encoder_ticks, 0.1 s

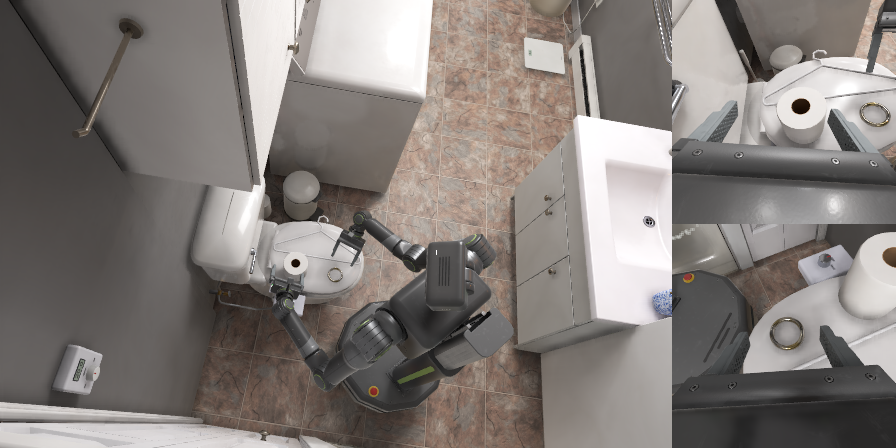R joints 22 -6 60 41 -96 73, 450 -13 546, -30 67 -68, 91 41 0, 85. L joints -1 21 99 63 -53 112, 516 238 646, 64 -57 -52, -75 -61 -25, 110. Torso joints 567. Camera 44 569 2459, 27 -31 -91, -61 -78 9
2299,1985,2735,2514,957,2878,85,2033,2291,3172,2768,1443,3320,110,567

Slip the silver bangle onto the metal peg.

2309,1989,2684,2517,989,2851,85,2031,2275,3142,2771,1447,3316,110,567
